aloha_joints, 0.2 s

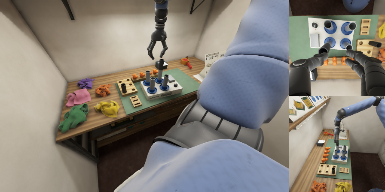R joints -3 131 -5 106 -67 36 50, 569 -682 329, 2 1 -100, 45 89 1, 52, tips 0 -38 176, 15 37 178, -15 37 178. Torso joints 610. Base. Head -46 44. Camera 109 -67 629, 50 -51 -70, -72 -69 0
[-0.058, 2.283, -0.090, 1.845, -1.171, 0.630, 0.872, 0.34, 0.000, -0.038, 0.176, 0.015, 0.037, 0.178, -0.015, 0.037, 0.178, 0.610, 0.000, 0.000, 0.000, -0.802, 0.766]

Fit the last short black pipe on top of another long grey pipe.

[-0.137, 2.283, 0.004, 1.887, -1.141, 0.613, 0.965, 0.34, 0.000, -0.037, 0.176, 0.015, 0.037, 0.178, -0.015, 0.037, 0.178, 0.609, 0.000, 0.000, 0.000, -0.802, 0.766]
